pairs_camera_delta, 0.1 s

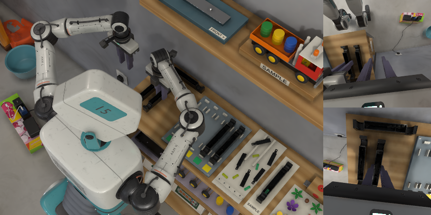R 0 -56 2001, 2 50 86, 71 60 -37, 23. L -146 -184 1966, 2 50 86, -73 -59 36, 36. Base. Camera 1734, -2 -50 -86

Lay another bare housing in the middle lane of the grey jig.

R: position x=+4 y=-12 z=-27 rotation rx=+0.0 ry=-0.1 rz=+0.0 grip=-6 | L: position x=+0 y=+0 z=+0 | base forward=+0 left=+0 turn_left=+0.0
